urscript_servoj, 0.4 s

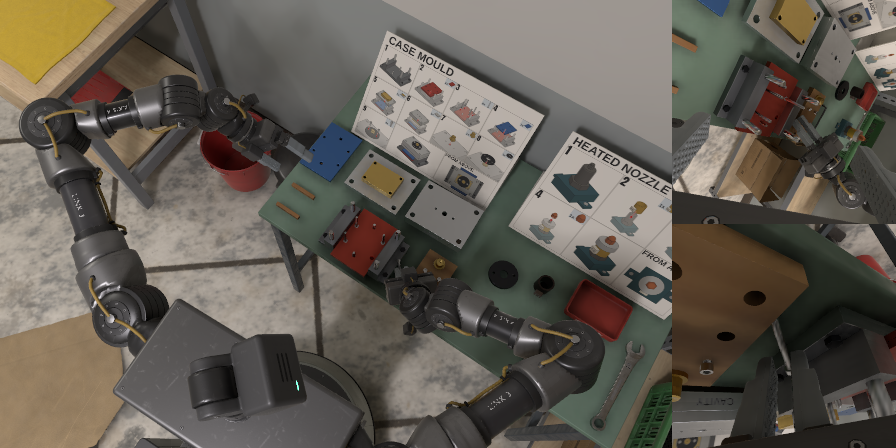R joints 87 33 -113 128 -39 -45 124, 482 -98 38, 48 40 -78, -64 77 0, 12. L joints 111 59 -106 113 -43 24 -8, 523 227 241, 18 -68 -71, 19 -68 71, 110. Torso joints 707. Base. Camera 82 -179 1347, 30 20 -93, 51 -86 -2
servoj([1.5127, 0.5801, -1.9691, 2.2254, -0.6770, -0.7803, 2.1704]) # right
rq_move(226) # right
servoj([1.9398, 1.0361, -1.8424, 1.9736, -0.7535, 0.4113, -0.1429]) # left
rq_move(0) # left
set_torso([0.707])
set_base([0.000, 0.000, 0.0000])

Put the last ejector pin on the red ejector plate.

servoj([1.4770, 0.5828, -1.9681, 2.1942, -0.6498, -0.7654, 2.1104]) # right
set_base([0.000, 0.000, -0.0002])
